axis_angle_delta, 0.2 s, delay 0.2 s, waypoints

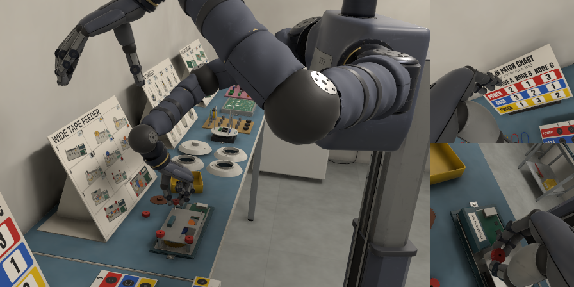R 411 -168 67, 0 0 -100, -93 -38 0, 13, tips 16 33 124, 24 62 125, 6 60 125, -10 43 56, -22 42 51. L 560 254 503, 0 0 -100, -100 0 0, 96, tips 15 12 123, 21 -106 124, 4 -106 125, -13 -107 122, -28 -104 102. Base. Camera 475 1068 699, -12 -93 -35, -99 10 7

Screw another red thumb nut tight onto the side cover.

right position: 0.0 0.0 -1.7; rotation: -0.95 0.30 -0.06 0.5; gripper: 0.0; thumb: 0.1 1.5 -0.5; index: -0.1 -0.9 -0.3; middle: 0.0 -0.7 -0.2; ring: 0.0 0.0 0.0; little: 0.1 -0.1 0.0
left position: 0.0 0.1 0.0
base: 0.0 0.0 0.0
